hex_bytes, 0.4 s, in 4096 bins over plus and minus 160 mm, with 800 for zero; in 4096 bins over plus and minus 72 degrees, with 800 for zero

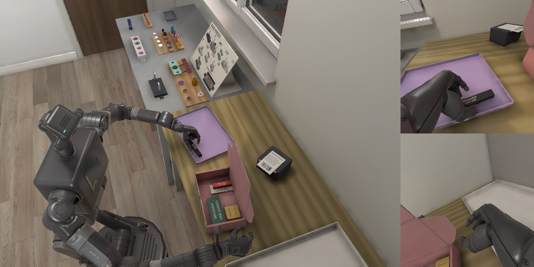R 148 1220 517, 27 55 79, 95 0 -32, 14, tips 15 26 124, 15 67 125, 7 43 74, -10 40 66, -22 39 59. L -69 1371 1094, 24 88 -40, -86 0 -52, 23, tips 15 -20 124, 15 -74 125, 6 -43 74, -10 -40 66, -21 -39 60. Base. Camera 2304, -2 76 65, 100 2 0

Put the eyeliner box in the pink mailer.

800800800800800800DA9800800800800800800800800800800800800800800800811805807800800800C2D800800800800800800800800800800800800800800800800800800
